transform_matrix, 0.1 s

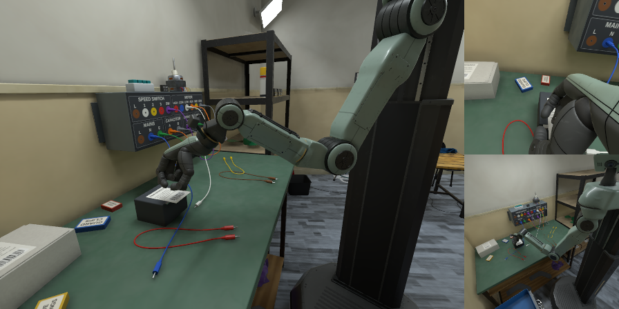R 615 -395 927, 46 6 -89, 9 -100 -2, 7, tips 22 37 129, 24 76 131, 8 52 89, -13 48 80. Base. Camera 868 90 1173, -69 -67 -28, -69 73 -3
matrix: 0.884 0.092 0.459 0.615 0.072 -0.996 0.060 -0.395 0.462 -0.020 -0.887 0.927; gripper: 0.007; thumb: 0.022 0.037 0.129; index: 0.024 0.076 0.131; middle: 0.008 0.052 0.089; ring: -0.013 0.048 0.080
base: 0.000 0.000 0.000

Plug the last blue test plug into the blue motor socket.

matrix: 0.850 0.318 0.419 0.633 0.273 -0.948 0.164 -0.363 0.450 -0.025 -0.893 0.909
